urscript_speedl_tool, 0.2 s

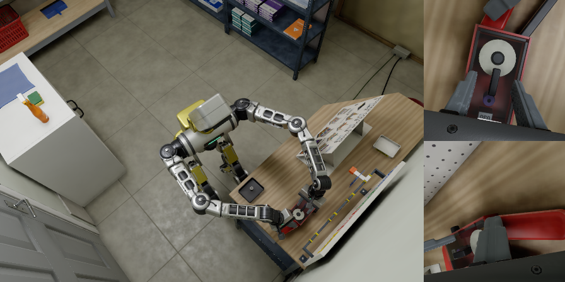R 238 1497 316, 66 75 -7, -70 57 -44, 0. L 294 1486 396, -24 94 -24, -70 0 71, 46. Base. Camera 1544, -9 88 46, 99 10 0

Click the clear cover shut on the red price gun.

speedl(in_tool([0.023, -0.038, -0.067, 0.00, 0.00, 0.00]), a=5) # right
rq_move(255) # right
speedl(in_tool([0.022, 0.000, -0.067, 0.00, 0.00, 0.00]), a=5) # left
rq_move(149) # left
set_base([0.000, 0.000, 0.00])
